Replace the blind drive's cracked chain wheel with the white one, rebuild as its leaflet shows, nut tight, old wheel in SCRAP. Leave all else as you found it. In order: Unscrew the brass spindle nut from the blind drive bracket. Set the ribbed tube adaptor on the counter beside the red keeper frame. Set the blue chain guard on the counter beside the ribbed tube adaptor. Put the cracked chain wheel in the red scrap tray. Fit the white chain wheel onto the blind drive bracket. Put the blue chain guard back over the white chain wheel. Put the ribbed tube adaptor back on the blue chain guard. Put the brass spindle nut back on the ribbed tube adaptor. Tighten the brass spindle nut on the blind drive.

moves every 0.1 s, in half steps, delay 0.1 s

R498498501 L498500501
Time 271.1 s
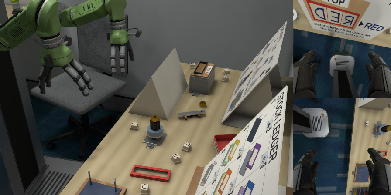C531 R434632488510599505596492472126t518426647i518574647m482574647r482426647e368602521 L472653573508599488480490403126t518574647i518426647m482426647r482574647e401613613

R498504501 L498504501
R498518501e500520500 L498518501e500518500
R498536501e500536500 L498534501e500534500
R498548501e498548501 L498548501e498544501
R498550501e498552501 L498550501e498546501
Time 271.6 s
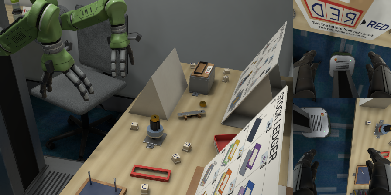C531 R434639488510599505596492472126t518426647i518574647m482574647r482426647e368608521 L472660573508599488480490403126t518574647i518426647m482426647r482574647e401619614

R498546501e500548500 L498546501e498548501
R498544501e500546500 L498544501e500548500
R496536502e500540500 L498536501e502544499
R498522501e500526500 L498522501e502532499
hold
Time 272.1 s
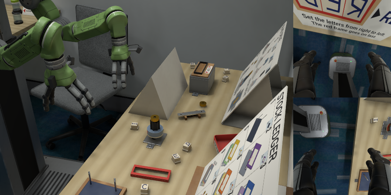C531 R434649488510599505596492472126t518426647i518574647m482574647r482426647e368619521 L472671573508599488480490403126t518574647i518426647m482426647r482574647e401631614

hold
hold
hold
hold
R516498502t500505500i500495500m500495500r500505500 L498496490t500494500i500506500m500506500r500494500
R532498504t500511500i500489500m500489500r500511500e525496487 L495494478t500489500i500511500m500511500r500489500
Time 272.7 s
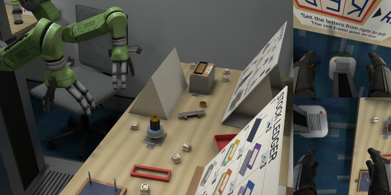C531 R435650488510599505596492472126t518428647i518572647m482572647r482428647e369619521 L472671572508599488480490403126t518572647i518428647m482428647r482572647e402631613

R542500502t500511500i500489500m500489500r500511500e529490486 L494492470t500489500i500512500m500512500r500488500e505500496
R541500500t500509499i500489499m500489499r500511499e527490487 L494492470t500491500i500511500m500511500r500489500e505502496
R542498502t500506500i500489500m500489500r500511500e529492488 L494492470t500494500i500511500m500511500r500489500e507502495
R540498503t500505500i500489500m500489500r500511500e529492488 L494492470t500495500i500511500m500511500r500489500e506502493
R539498501499502498500t500506500i500488500m500488500r500512500 L494492470t500495500i500511500m500511500r500489500
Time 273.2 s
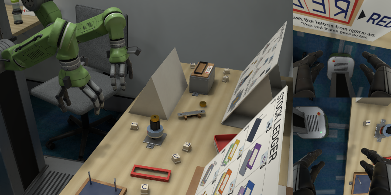C531 R447650489509599506596493472095t518442647i518553647m482553647r482447647e377616517 L471669564508599488480490403095t518557647i518447647m482447647r482553647e404631611

R539498501499504498500t500507500i500489500m500489500r500511500 L494492470497502499500t500493500i500511500m500511500r500489500
R542498502500508500500t500508500i500489500m500489500r500511500 L494492474495506493500t500492500i500511500m500511500r500489500
R545498503501510502500t500508500i500488500m500488500r500512500 L494492476491510489500t500491500i500512500m500512500r500488500
R545498503499512503500t500509500i500495500m500495500r500505500e537486489 L493494479489510485500t500491500i500512500m500512500r500488500e492508506
R543498504498514501500t500509500i500495500m500495500r500505500 L493494477489512483500t500491500i500505500m500505500r500495500e479512513
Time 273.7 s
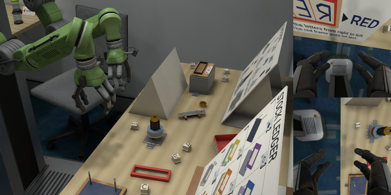C531 R458650489508600505593495465066t518455647i518537647m482537647r482463647e387615514 L470667557514598483473487404065t518545647i518464647m482464647r482536647e403632610

R542498502498514501500t500509500i500497500m500497500r500503500 L492494475489512483500t500492500i500505500m500505500r500495500e477510516
R542498502501514502500t500503500i500493499m500493499r500507499 L492492475489512483500t500489500
R542498502501514502500t500516497i500474493m500474493r500526493 L494492474488512481500t500496499i500509498m500509498r500491498
R542498502498514501500t500504500i500499500m500499500r500501500 L494494474488512481500t500483496i500527492m500527492r500473492
R542498502498512501500i500507501m500507501r500493501 L492494475490512482500t500498500i500501500m500501500r500499500
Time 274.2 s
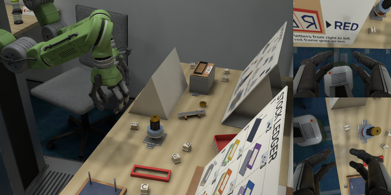C531 R470650489506600504588497453034t518470645i518521644m482521644r482479644e398613511 L469666549527592472461484410037t518531646i518478645m482478645r482522645e397634614

R542498502498512501500i500513503m500513503r500487503 L492492475490512482500t500500501i500492502m500492502r500508502
R542498502498514501500 L494494474490512481500
R542498502500514500500 L493494473490510481500i500493501m500493501r500507501
R542498502500514500500 L491494473492510482500t500501500
R542498502499514503500 L493492473492510482500
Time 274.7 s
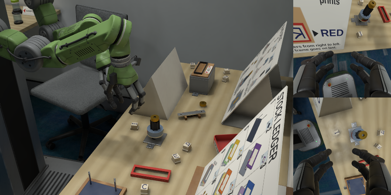C531 R482650490504600502582498442051t518466647i518534647m482534647r482466647e409611509 L468664542539584462449485415045t518531647i518470647m482470647r482530647e393636618

R542498502499514503500 L494494474491510480500
R542498502498512501500 L494494474491510480500
R542498502498512501500 L491494473491510480500
R540496503498514501500 L493492473491510480500
R540498503498514501500 L493494473493510479500
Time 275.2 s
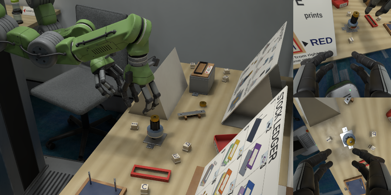C531 R493650490501600501574500433051t518466647i518534647m482534647r482466647e421607508 L467662534549573453439490421046t518531647i518469647m482469647r482531647e390637622

R542498502498514501500 L494494474493510479500
R539498501497512499500 L494494474493510479500
R535498500499510498500 L494494474493508479500
R520498500499508498500 L493494477494506481500
L493494479495506483500
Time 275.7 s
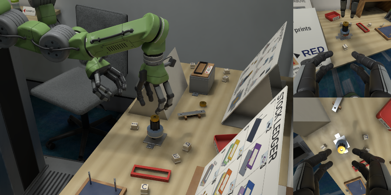C531 R503650490500600500567500425051t518466647i518534647m482534647r482466647e429602508 L466660527558561446433498426046t518531647i518469647m482469647r482531647e389637624

L495496487
hold
R498498501
hold
hold
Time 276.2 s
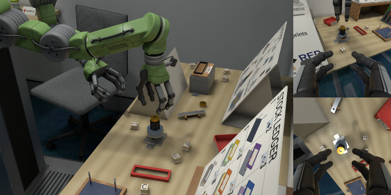C531 R503650490500600500566500425051t518466647i518534647m482534647r482466647e429602508 L466660525559558444431500427046t518531647i518469647m482469647r482531647e389638625

hold
hold
R496498502
R494498502 L496498502
hold
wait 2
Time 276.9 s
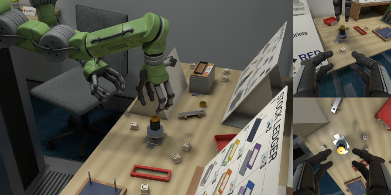C531 R503650490500600500566500425051t518466647i518534647m482534647r482466647e429603508 L466660525559558444431500427046t518531647i518469647m482469647r482531647e389638625

R498502501500498500500t500506500i500494500m500494500r500506500
R496506502t500511500i500489500m500489500r500511500
R497510503500498500500t500512500i500488500m500488500r500512500
R497510503t500503499i500498499m500498499r500502499
R497510503500498500500t500511497i500484495m500484495r500516495
R496510502t500503500i500497500m500497500r500503500
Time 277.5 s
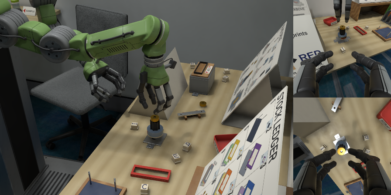C531 R502652491500600500567500426030t518477646i518524646m482523646r482476646e428604508 L466660525559558444431500427046t518531647i518469647m482469647r482531647e389638625

R496510502500498500500t500503501i500498501m500498501r500502501
R497508503500498500500t500507498i500490497m500490497r500510497
R499508503500498500500t500522490i500470485m500470485r500530485
R498508501500498500500t500502499i500497499m500497499r500503499
R496508502500498500500t500490504i500512505m500512505r500488505
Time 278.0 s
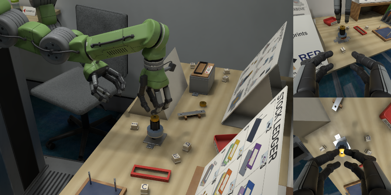C531 R502655491500600500569500427000t518493642i518504640m482506641r482494641e428605508 L466660525559558444431500427046t518531647i518469647m482469647r482531647e389638625

R497510503500498500500
R497516503i500508503
R496522502
R496526502
R498524501
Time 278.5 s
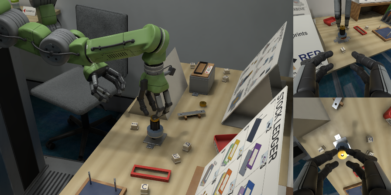C531 R502660491499600500570501428020t518482646i518517646m482518646r482482646e427607508 L466660525559558444431500427046t518531647i518469647m482469647r482531647e389638625

R498516501
hold
hold
hold
R498498501500498500500t500505500i500496500m500496500r500504500
hold
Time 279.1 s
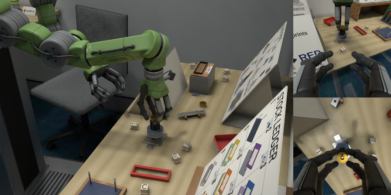C531 R502663491500600500570500428020t518482647i518518646m482518646r482482646e427608508 L466660525559558444431500427046t518531647i518469647m482469647r482531647e389638625

R498498501500498500500t500505500i500496500m500496500r500504500
R496498502500498500500t500505500i500496500m500496500r500504500
R496498502500498500500t500505500i500496500m500496500r500504500
R498498501500490500500t500505500i500496500m500496500r500504500
R498498501500456500500t500505500i500495500m500496500r500504500
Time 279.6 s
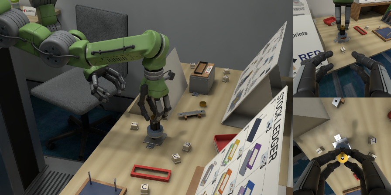C531 R502663491499600500572501430005t518490647i518512647m482512646r482488646e427608508 L466660525559558444431500427046t518531647i518469647m482469647r482531647e389638625

R498498501500420500500t500499500i500501500m500496500r500504500
R498498501500398500500m500498500r500504500
R498498501502390499500t500498500m500501500r500505500
R498498501502386499500t500505498i500494498m500497498r500503498
R499498503500386500500t500510496i500486495m500489495r500510494
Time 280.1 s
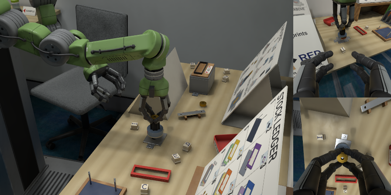C531 R502663491499600500600501502005t519491647i518512647m482508646r482493647e427606508 L466660525559558444431500427046t518531647i518469647m482469647r482531647e389638625

R499498503500384500500t500514494i500480491m500482492r500517491e500482500 Le501502497
R499496503500384500500t500513494i500481491m500482491r500517491
R496496502502386499500r500517491
R496496502502386499500i500482491r500518491
R496496502500386500500
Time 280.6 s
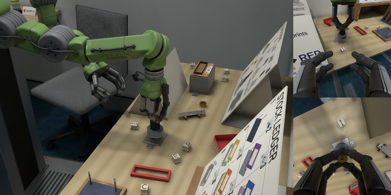C531 R502663491500600500548500588000t519497645i518508646m482505645r482494646e427602508 L466660525559558444431500427046t518531647i518469647m482469647r482531647e389638625

R496496502500386500500
R496496502500386500500e500478500 Le501502497
R496496502500386500500
R496496502500386500500
R496496502502386499500
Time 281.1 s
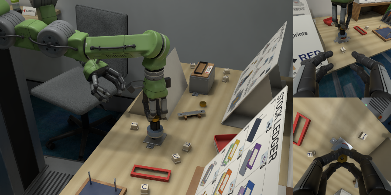C531 R502663491499600500448500586000t519496645i518507646m482505645r482494646e427598509 L466660525559558444431500427046t518531647i518469647m482469647r482531647e389638625

R496496502502386499500
R496496502499386498500
R496496502499386498500e500496500
R496496502500386500500
R496496502500384500500e504498498
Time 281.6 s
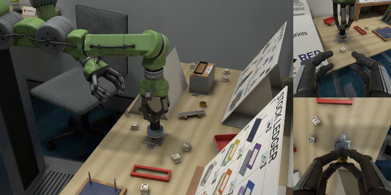C531 R502663491500600500400500499000t519496645i518507646m482504645r482493646e427596509 L466660525559558444431500427046t518531647i518469647m482469647r482531647e389638625

R496496502500384500500 Le498496501
R496496502500386500500e501502497
R498496501502386499500 Le500498500
R496496502502386499500e502508499 Le499500498
R496496502500388500500
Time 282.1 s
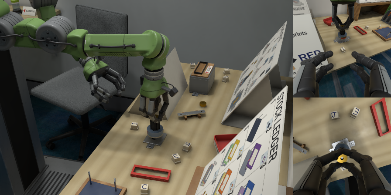C531 R502663491500600500451500413000t519496645i518507646m482504645r482493646e427595508 L466660525559558444431500427046t518531647i518469647m482469647r482531647e389638625

R496498502500390500500
R496496502500400500500t499510495m500485492e502500499
R496496502500434500500t499504497i500489494m500491495r500511494 Le498498501
R496496502500470500500t499494500i500501499m500504500r500498499e502504499
Rt499487502i500509501m500512502r500489501 Le498494501
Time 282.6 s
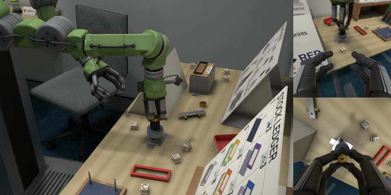C531 R502662491499600500528500404000t519496645i518508646m482505645r482493646e427595509 L466659525559558444431500427046t518531647i518469647m482469647r482531647e389638625

R496498502t500487502i500511501m500512502r500489501
Rt500488502i500511502m500512502
Rt500496500i500505500m500505500
R500498500500506500500i500501500m500502500
R500498500500536500500t500501500i500499500
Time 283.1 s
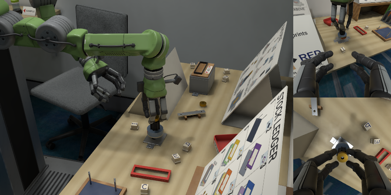C531 R502662491499600500529500404022t519481647i518519647m482518647r482482646e427595509 L466660525559558444431500427046t518531647i518469647m482469647r482531647e389638625

R498498501500572500500t500501500
R496498502499598498500
R496498502499608498500
R498498501500612500500
R498498501500614500500
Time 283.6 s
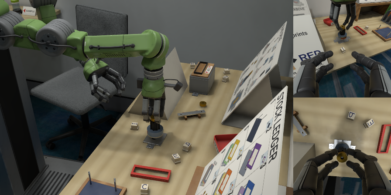C531 R502662491500600500456500410020t519482647i518518647m482518647r482482646e427599509 L466660525559558444431500427046t518531647i518469647m482469647r482531647e389638625

R498500501498614501500
R498500501498614501500
R499498503500614500500
R498498501500614500500
R498498501500614500500
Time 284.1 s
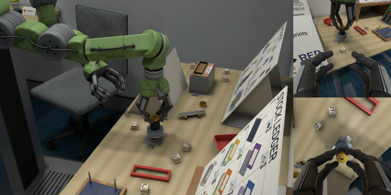C531 R502663491500600500400500493020t519482647i518518647m482518647r482482646e427603509 L466660525559558444431500427046t518531647i518469647m482469647r482531647e389638625

R498498501500614500500
R496500502500614500500
R498498501498614501500
R498498501498614501500
R498498501500614500500
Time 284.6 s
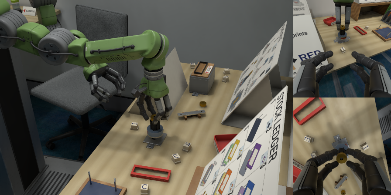C531 R502663491500600500444500583020t519482647i518518647m482518647r482482646e427606509 L466660525559558444431500427046t518531647i518469647m482469647r482531647e389638625

R498500501500614500500
R498498501500614500500
R498498501500614500500
R498498501500614500500
R498498501500614500500
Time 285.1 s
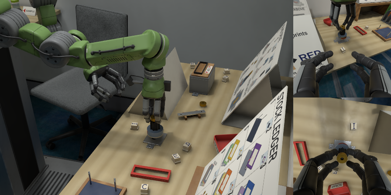C531 R502663491500600500543500590020t519482647i518518647m482518647r482482646e427609508 L466660525559558444431500427046t518531647i518469647m482469647r482531647e389638625

R498498501500614500500
R498498501498614501500
R496498502498614501500t500503500i500497500m500497500r500502500
R496500502500614500500t500505500i500495500m500495500r500505500
R498498501499612498500t500505500i500495500m500495500
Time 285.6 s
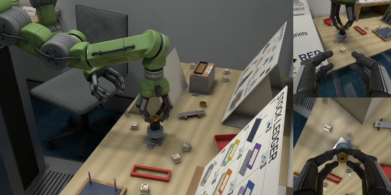C531 R502663491499600500600501508017t519484647i518517647m482517647r482483646e428610508 L466660525559558444431500427046t518531647i518469647m482469647r482531647e389638625

R498498501500604500500t500505500i500495500m500495500r500505500
R499498503500590500500t500505500i500495500m500495500r500505500
R498498501500552500500t500505500i500495500m500495500r500505500
R498498501500508500500t500505500i500494500m500495500r500505500
R498498501500458500500t500505500i500494500m500495500r500505500
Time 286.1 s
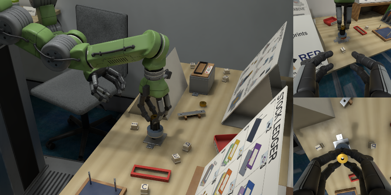C531 R502663491499600500580501441002t519492647i518510647m482510647r482491647e428611508 L466660525559558444431500427046t518531647i518469647m482469647r482531647e389638625

R498498501499418498500t500501499i500498499m500498499r500501499
R496498502499396498500t500505498i500492496m500493497r500507497
R496498502500388500500t500508496i500486493m500488494r500513494
R498498501501386502500t500511495i500482491m500483492r500517492
R498498501500386500500i500482491
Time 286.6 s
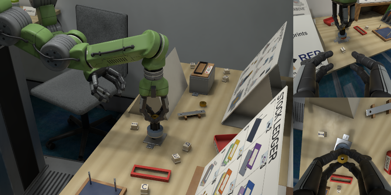C531 R502663491500600500599500517000t519495646i518507647m482506646r482494646e428610508 L466660525559558444431500427046t518531647i518469647m482469647r482531647e389638625

R496496502502386499500
R496496502500386500500
R497498503500386500500
R497496503500384500500
R496496502500386500500
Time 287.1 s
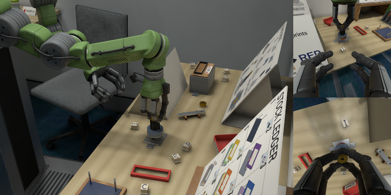C531 R502663491500600500535500594000t519496646i518507646m482505646r482494646e427608508 L466660525559558444431500427046t518531647i518469647m482469647r482531647e389638625

R496498502500386500500
R496496502500386500500
R496496502500386500500
R496498502500386500500
R496496502500386500500
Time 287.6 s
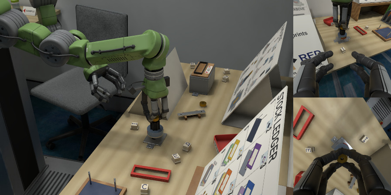C531 R502663491500600500437500578000t519496646i518507646m482505646r482494646e427606509 L466660525559558444431500427046t518531647i518469647m482469647r482531647e389638625

R496496502500386500500
R496498502500384500500t499510495
R496498502502384499500
R496496502502386499500
R497496503500386500500e502478499 Le501502497
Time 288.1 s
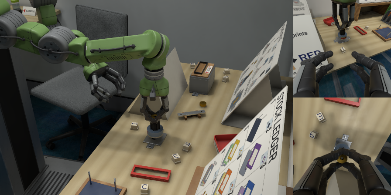C531 R502663491500600500401500484000t519498645i518504645m482505646r482494646e427603508 L466660525559558444431500427046t518531647i518469647m482469647r482531647e389638625

R497496503500386500500
R497496503500386500500
R497496503502386499500
R497496503502384499500
R496496502502386499500
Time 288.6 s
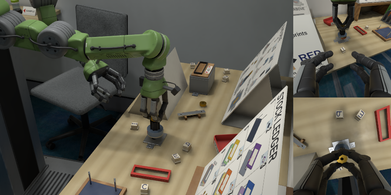C531 R502663491499600500463500407000t519498645i518505646m482505646r482494646e427598508 L466660525559558444431500427046t518531647i518469647m482469647r482531647e389638625

R496496502499390498500
R496496502499400498500
R494496502500434500500t500502498i500492495m500492495r500509495
R496496502500470500500t500492501i500504499m500504499r500497499
Rt499485502i500512501m500511501r500489501
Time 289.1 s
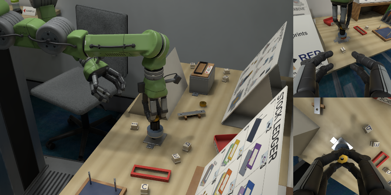C531 R502663491500600500542500409000t519498644i518505645m482506646r482494646e427596509 L466660525559558444431500427046t518531647i518469647m482469647r482531647e389638625

Rt499484502i500514501m500512501r500488501
Rt500489501i500512501m500512501r500490501
Rt500497500i500505500m500505500r500496500
Ri500501500m500501500
Rt500501500
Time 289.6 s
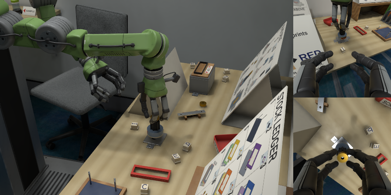C531 R502662491500600500543500410022t518481646i518519646m482519646r482482646e427596509 L466660525559558444431500427046t518531647i518469647m482469647r482531647e389638625

R498500501i500499500
R498500501
hold
hold
hold
R498498501500544500500
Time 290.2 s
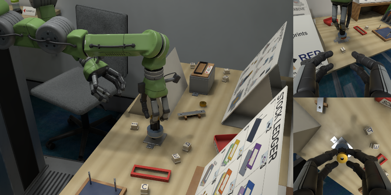C531 R502663491500600500543500410020t518482646i518518646m482518646r482482646e427596509 L466660525559558444431500427046t518531647i518469647m482469647r482531647e389638625

R498498501500590500500
R498498501500610500500
R496498502500614500500
R498498501500614500500
R498498501500614500500
